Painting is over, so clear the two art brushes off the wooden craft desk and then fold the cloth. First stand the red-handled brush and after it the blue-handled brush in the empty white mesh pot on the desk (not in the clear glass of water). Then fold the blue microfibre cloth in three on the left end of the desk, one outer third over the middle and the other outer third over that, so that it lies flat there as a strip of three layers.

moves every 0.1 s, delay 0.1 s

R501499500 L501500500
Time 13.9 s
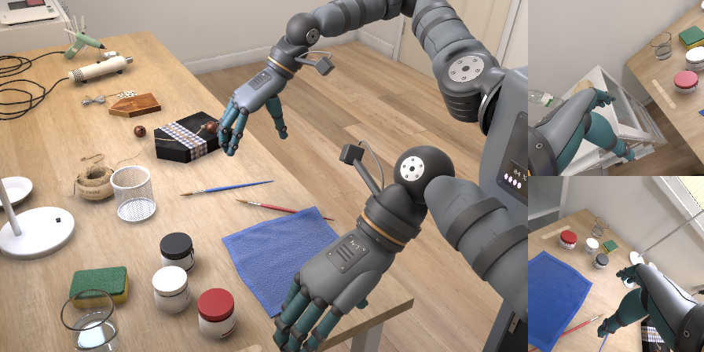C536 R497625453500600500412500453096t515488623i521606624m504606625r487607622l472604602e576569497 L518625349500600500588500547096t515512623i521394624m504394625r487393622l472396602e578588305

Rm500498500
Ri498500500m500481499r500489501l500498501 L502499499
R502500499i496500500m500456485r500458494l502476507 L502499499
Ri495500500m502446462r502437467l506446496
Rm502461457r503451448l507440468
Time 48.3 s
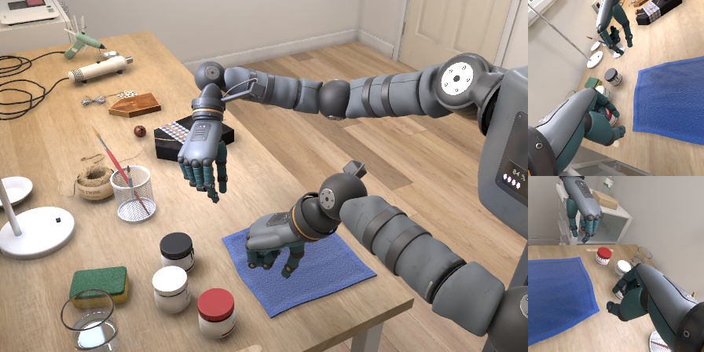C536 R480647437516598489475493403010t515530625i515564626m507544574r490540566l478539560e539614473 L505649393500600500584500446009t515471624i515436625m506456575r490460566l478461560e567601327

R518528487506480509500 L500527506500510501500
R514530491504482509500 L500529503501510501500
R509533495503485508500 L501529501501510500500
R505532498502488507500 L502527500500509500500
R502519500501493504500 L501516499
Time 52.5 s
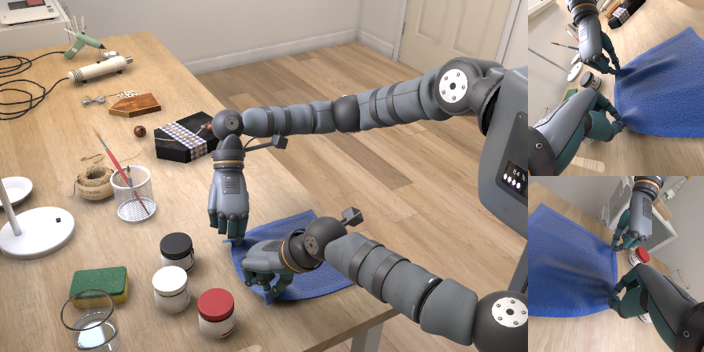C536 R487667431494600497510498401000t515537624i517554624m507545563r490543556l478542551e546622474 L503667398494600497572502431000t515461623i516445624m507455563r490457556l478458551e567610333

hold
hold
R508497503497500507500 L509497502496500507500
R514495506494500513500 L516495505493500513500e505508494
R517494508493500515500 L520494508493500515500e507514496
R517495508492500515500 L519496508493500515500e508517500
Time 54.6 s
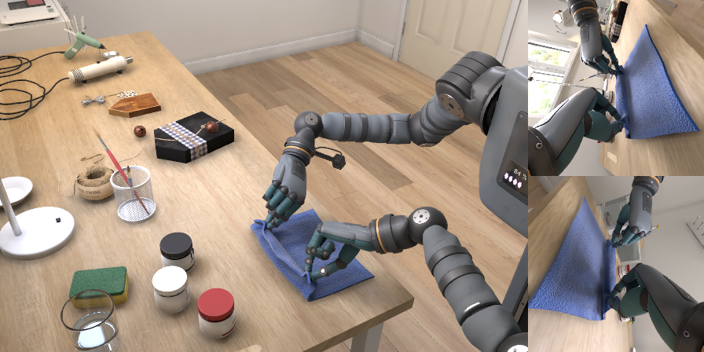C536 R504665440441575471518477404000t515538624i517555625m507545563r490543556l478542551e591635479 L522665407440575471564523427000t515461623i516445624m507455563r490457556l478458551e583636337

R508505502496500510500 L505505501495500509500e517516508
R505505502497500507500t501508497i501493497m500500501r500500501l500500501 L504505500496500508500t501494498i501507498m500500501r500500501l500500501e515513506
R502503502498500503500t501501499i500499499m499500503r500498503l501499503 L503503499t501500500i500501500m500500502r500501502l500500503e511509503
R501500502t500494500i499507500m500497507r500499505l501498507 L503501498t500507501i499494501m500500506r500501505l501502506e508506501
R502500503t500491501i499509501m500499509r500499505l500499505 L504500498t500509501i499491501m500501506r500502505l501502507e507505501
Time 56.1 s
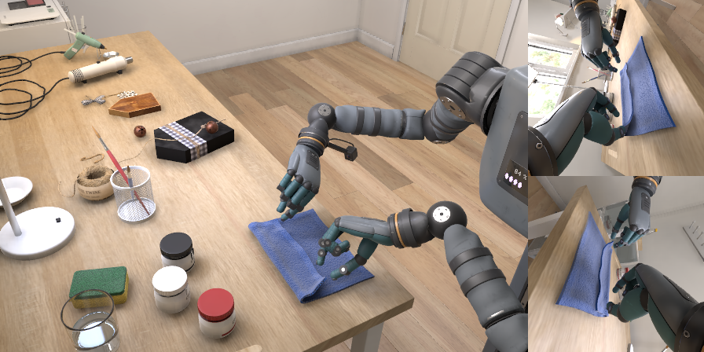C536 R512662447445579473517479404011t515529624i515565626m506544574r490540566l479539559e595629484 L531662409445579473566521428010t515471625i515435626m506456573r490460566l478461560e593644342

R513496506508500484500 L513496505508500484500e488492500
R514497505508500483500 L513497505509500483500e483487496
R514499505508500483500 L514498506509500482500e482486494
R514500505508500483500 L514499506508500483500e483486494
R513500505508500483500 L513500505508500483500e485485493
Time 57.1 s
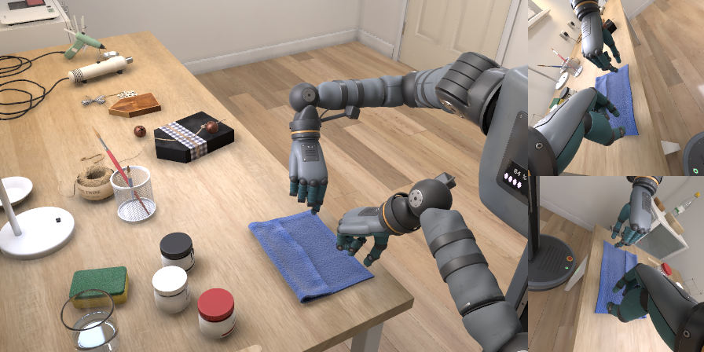C536 R527666454500600500510500400011t515529624i515565626m506544574r490540566l479539559e584617493 L546665415499600499572500431010t515471625i515435626m506456574r490460566l478461560e582633335

hold
L501500499500501500500
hold
L501499500
R502502499t500498500i500502499 L501502500t500502500i500498500
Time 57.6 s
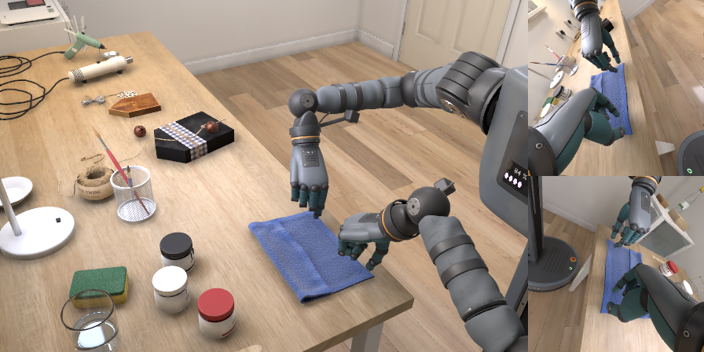C536 R527667454501600500510500400011t515529624i515565626m506544574r490540566l479539559e584617493 L546667415500600500571500430010t515471625i515435626m506456574r490460566l478461560e582634335

R502508499 L501508500
R502511499i500501500 L501513500t500501500
R501511500 L500513500
R501508499t500501500i500499500 L500509500t500497499i500503499
R501504498t500505499i500496499 L500504501t501492498i501507498m500500499r500500499l501500499
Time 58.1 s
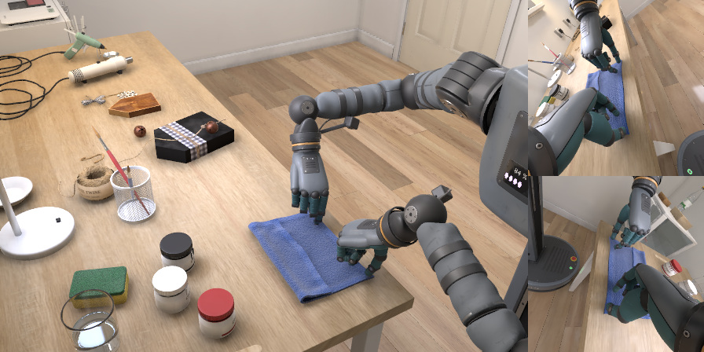C536 R527671453501600500510500400013t515527624i515566625m506544574r490540566l479539559e584618492 L546671416499600500571501430012t515473625i516435625m506456574r490460566l478461560e584635335

R501503497t501510498i501493498m500499497r500500497l500500498 L499504502t501488497i501510497m500500497r500500497l501500497
R501503497t501513497i501491497 L499503502t501489498i501510498
R501503497m500500497r500500497l501500497 L499503501m500500497r500500497l501500497
R502502497m500500497r500500497 L499502501m500500497r500500497l501499497
R502501497m500500497r500500497l501500498 L500502501t501496499i501505499m500500497r500500497
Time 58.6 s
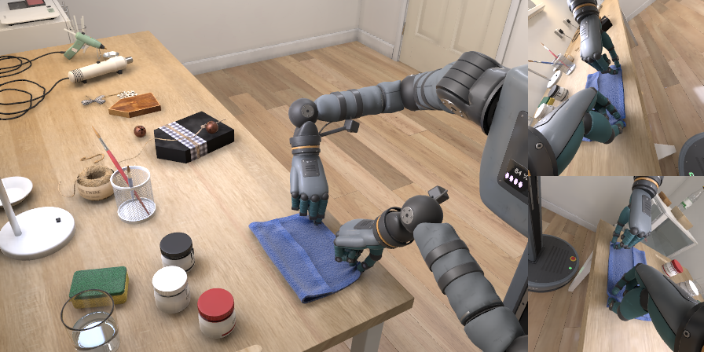C536 R527672452500600500510500400000t516539622i516558623m506544571r490540562l479539557e583618492 L544672417499600500571501430000t516461622i516444623m506456570r490460562l479461556e583635337

R502501496i500497500m500500497r500500497l500500498 L499502501i501505499m500500497r500500497l500500498
R502501496t500502500i500497500m500500497r500500497l500500498 L499502501t501495499m500500497r500499497l500500498
R502500497m500500497l500500498 L499501501t500494499i500505499m500500497
R502498498t500504499i500497499m500500497r500501498l500501498 L500499501m500500497r499499498l500499498
R501496499t501505499m500500497l500501498 L500497500t501493498i501506498r499499498
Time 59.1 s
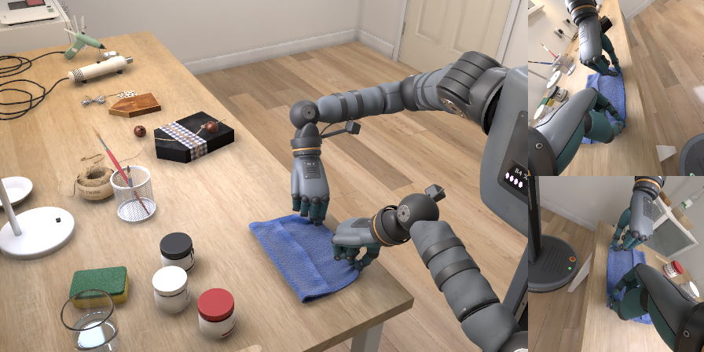C536 R528672450500600500510500400000t516538622i516556623m506544566r491540558l479540553e583618492 L543671418500600500571500430000t515462623i516445624m507456565r490459558l479460553e582635338

R500492499500500499500i501496499m500501498 L500493499501499498500t501492498m500499498l500499499e494494499
R498487498502500496500r499501499l500501499 L499487497502500496500i501507498r500499499l500499499e488487495
R498488498503500495500m500501499 L498488497502500496500r500498499e488486494
R499494499t500505499i500495499r499501499l500501499 L499494498
Rr500502499 L501498499501500499500t501491497i502508497
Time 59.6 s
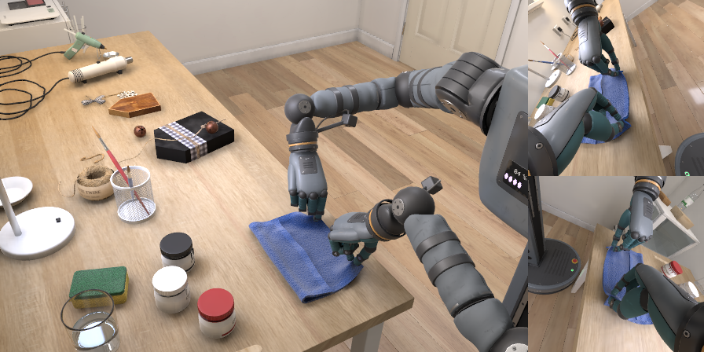C536 R527667450506600503510502401000t516539622i517556623m506545563r490541557l478541551e579616493 L542667417505600502572498430000t515461624i516445624m507455563r490457556l478459551e578630336

Rt500506498 L502499500
Ri501494498 Li501508497
Rt501507498
hold
L500501499
Ri501493498
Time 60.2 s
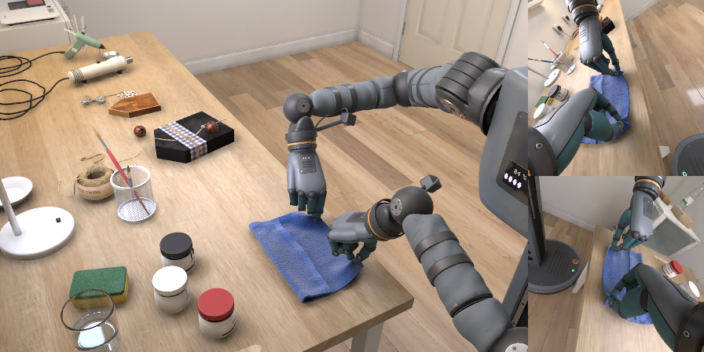C536 R527667450506600503510502401000t516539623i516556624m506545563r490543556l478542551e579616493 L542667417505600503572498430000t515461624i516445624m507455563r490457556l478459551e578630336

hold
hold
hold
R493493496503500493500 L493494495503500493500e492489497
R484488492506499486500t500508498 L485489491506500486500e486479493
R482490491506499486500 L483489490507500486500e487479493
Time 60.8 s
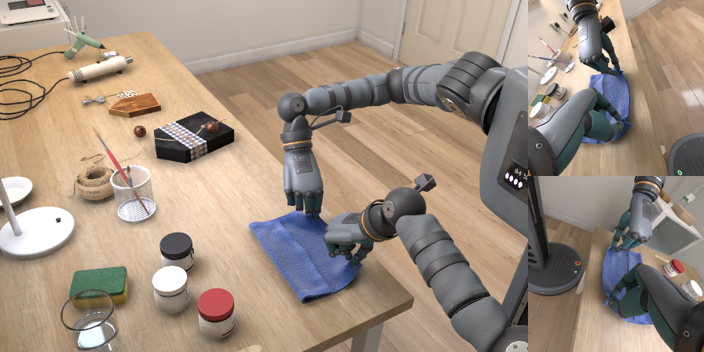C536 R524664448516598507511506401000t516539623i516556624m506545563r490543556l478542551e569611493 L539665416516598507571494430000t515461624i516445624m507455563r490457556l478459551e576626334

R485494491505500488500i501493498 L486493492506500488500e490484496
R489495494505501490500i501492497e464479492 L488495493505500490500e492488499
R491497497505501492500t501508497e474490490 L491497494504500492500e494491501
R493499497503500493500e479497489 L493498495504500493500e496493502
R493499498503500494500e484505489 L493499496503500494500e496495504
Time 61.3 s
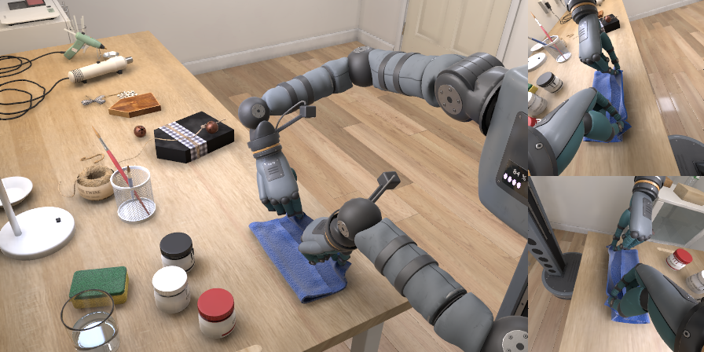C536 R517662446535592516512512402000t516539623i516556624m506545563r490543556l478542551e551602489 L533663412534593516569487429000t515461624i516446624m507455563r490457556l478459551e572619332

R494500498503500495500 L493500496503500494500e495495505
R493500495503500494500 L492500495503500493500e495495506
R486502492505500491500 L486501492504500491500e493492511
R481503489506500489500 L482503489505500489500e492491516
R487501491504499493500 L487502492504500493500e494494513
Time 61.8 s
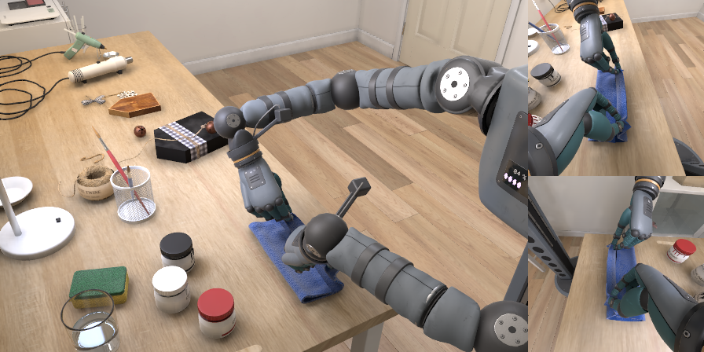C536 R510663443549584523514518403000t516539623i516556624m506545563r490543556l478542551e541613476 L526663409549584523567481428000t515461624i516446624m507455563r490457556l478459551e569616337

R496499496
R502498500
hold
hold
hold
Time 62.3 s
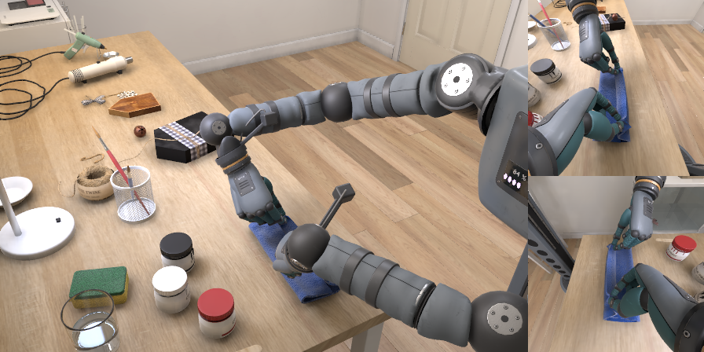C536 R509663442550583525515519403000t516539623i516556624m506545563r490543556l478542551e539614474 L525663408550583524566481428000t515461624i516446624m507455563r490457556l478459551e568615337

hold
hold
hold
Le498496501
Le495489499
Le494484498
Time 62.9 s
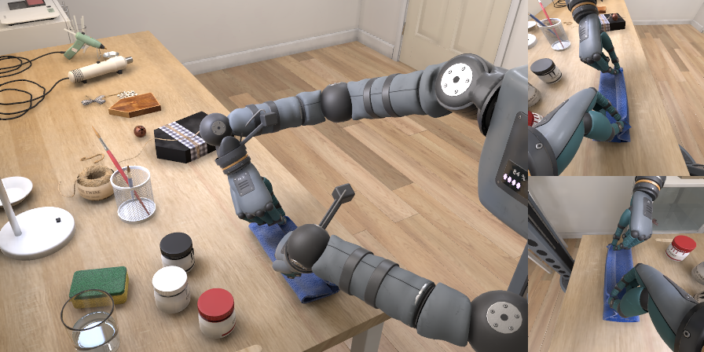C536 R509663442550583524515519403000t516539623i516556624m506545563r490543556l478542551e539614474 L525663408550583524566481428000t515461624i516446624m507455563r490457556l478459551e568613337

Le494484499
Le494484500
R501500499500500499500 L500499499501500499500e496488503
R495501496502500495500 L494500496502500496500
R489504494504500492500e478500471 L488503493503500493500
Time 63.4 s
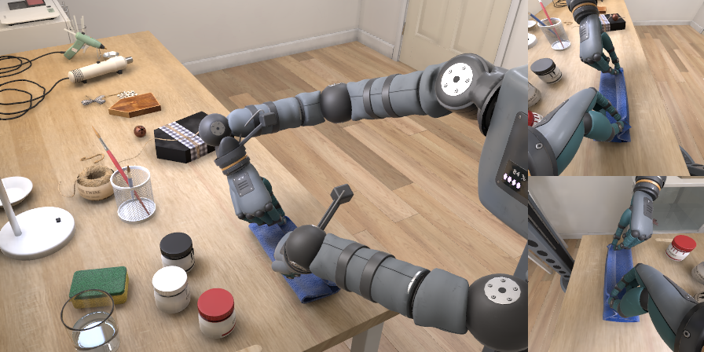C536 R508663442553581525516520403000t516539623i516556624m506545563r490543556l478542551e537615470 L524663408552581525566480428000t515461624i516446624m507455563r490457556l478459551e565607337

R490507494503500493500 L489508494503500493500
R495508497502500496500 L495510496503500494500
R500505500502500498500t500504499i501496499m500500502r500499502l500499501 L501506497t500495498i500504498m500500502r500501502l500501501
R501500502t500496500i500503500m500499507r500499504l501498505 L503500496t500503500i500496500m500501504r500502506l501501503
R500498502t500491501i499508501m500500507r500498508l500499505 L503498495t500509501i499491501m500503508r500501506l501502507
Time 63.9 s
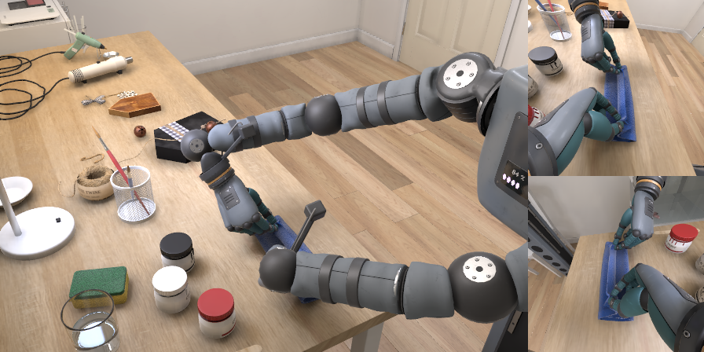C536 R504666441559575529518523404000t516538624i516557624m506544565r490542558l478540553e531615462 L520666405559575528564478426000t515462623i516444624m507455565r490458558l478460552e565609347

R500498502t499490501i498508501m500499508r500499505l501499507 L503498496t500510501i499491501m499501508r500501504l500501505
R500499502t500494501i499505501 L503498496t500507501r500500502
R500497501499500501500t500498500m500499504r500500502l501499503 L503497496m500499503r500500502l500500502
R497491498498500504500m500500502 L499491496498500504500t499500500m500500502r500500502
R493485496497500508500t500498500i500502500r500500502e499490507 L494485495496500508500t500502500i500497500r500500502l501500502e497486489
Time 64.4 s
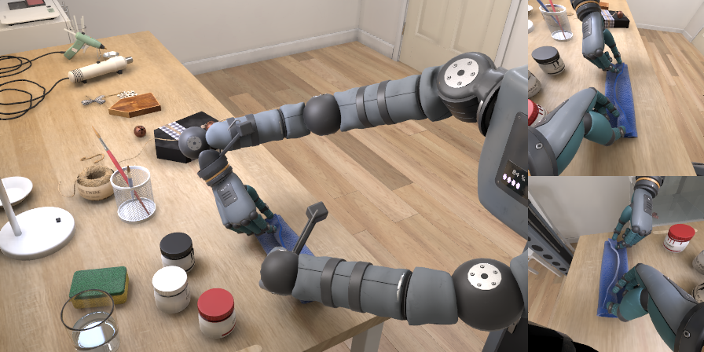C536 R502665441557577527517521404009t515530624i515564625m506543574r490541564l479539560e531614462 L520665403557577527565478427010t515471625i515435625m506456574r490459564l478461558e565608343

R493481496496500510500t500492500i500507500e501488512 L494482494496500510500t500508500i500492500e497482486
R494480499495500511500t500487500i500512500r500499501 L496480493495500511500t500513500i499487500r500501501e497482483
R496479502494500513500t500486500i500513500 L500479493494500513500t500513500i499487500r500501501e500484478
R499477505493500515500t500491500 L504477494493500515500e503484475
R501476507492500515500 L506476494493500516500i500497500e504484477
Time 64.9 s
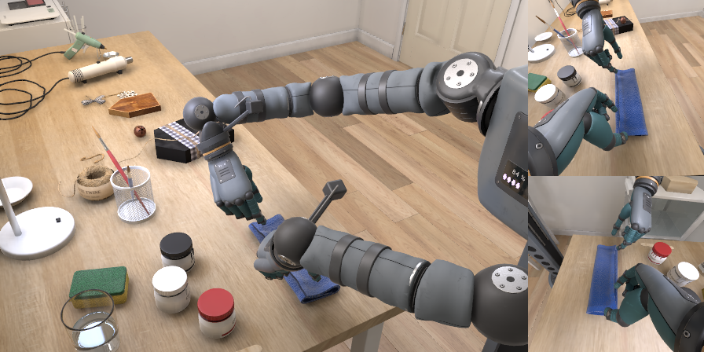C536 R498654441538591519513515402032t515515624i515579625m506543574r490540566l479539560e536607473 L517654400538591518569486429032t515485625i515420625m506457574r490460566l479461559e565598330

R501476508492500516500 L508475494493500516500e504482480
R501476509492501516500 L508476494493500515500e505479482
R501476509492500516500 L508476494492500515500
R501477508492500516500 L508476494492500516500
R501478507493500514500 L507479494493500515500
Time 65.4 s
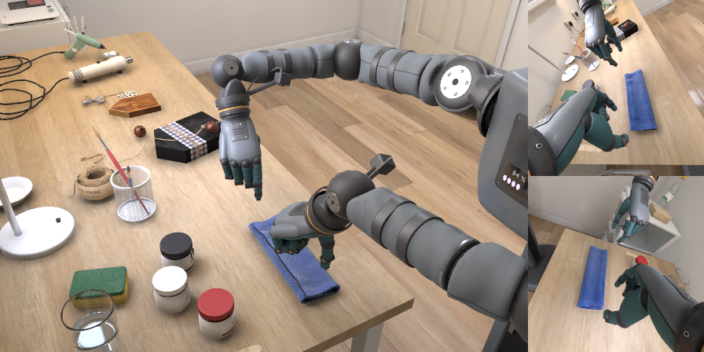C536 R496641446508600504510503401034t515513624i515580625m506543574r490540566l479539560e548591488 L519641396508600503572497430033t515487625i515420625m506457574r490460566l479461559e568585320

R501486504496500509500 L505487496496500509500
hold
hold
hold
hold
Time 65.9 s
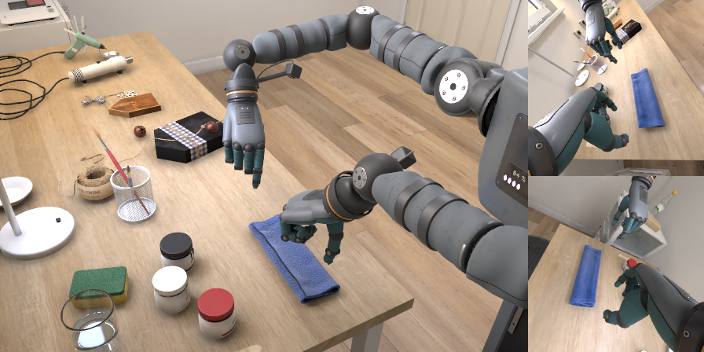C536 R495638446500600500510500401034t515513624i515580625m506543574r490540566l479539560e551582490 L519638395500600500572500430033t515487625i515420625m506457574r490460566l479461559e569581319

hold
R504499500 L503499500
R504499500
hold
hold
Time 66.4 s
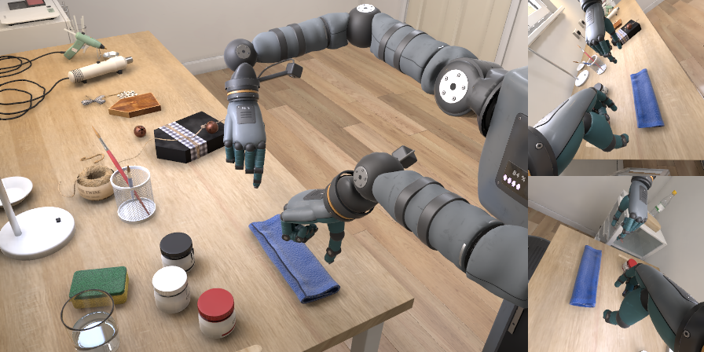C536 R496638446500600500510500401034t515513624i515580625m506543574r490540566l479539560e551581490 L520638395500600500572500430033t515487625i515420625m506457574r490460566l479461559e569581319

hold
hold
hold
hold
hold
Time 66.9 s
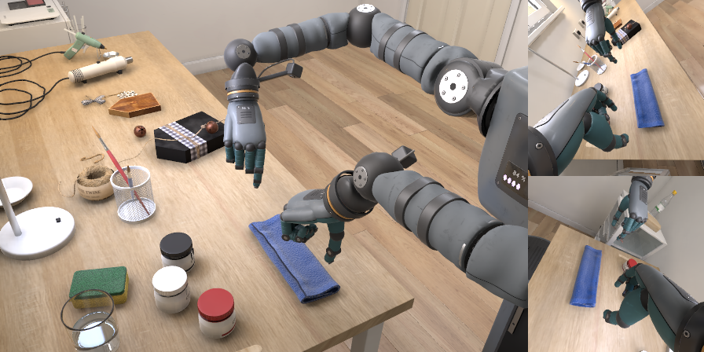C536 R496638446500600500510500401034t515513624i515580625m506543574r490540566l479539560e551581490 L520638395500600500572500430033t515487625i515420625m506457574r490460566l479461559e569581319

hold
hold
hold
hold
hold
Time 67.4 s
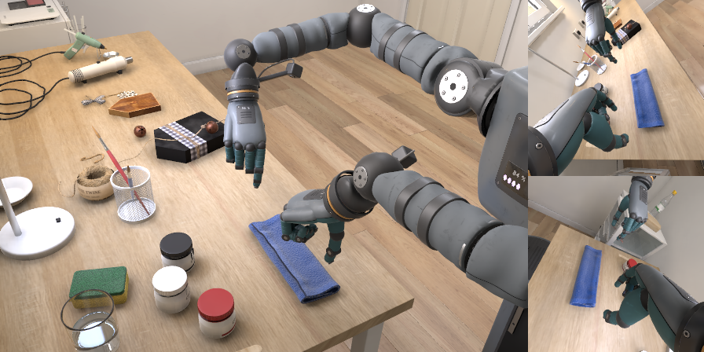C536 R496638446500600500510500401034t515513624i515580625m506543574r490540566l479539560e551581490 L520638395500600500572500430033t515487625i515420625m506457574r490460566l479461559e569581319

done
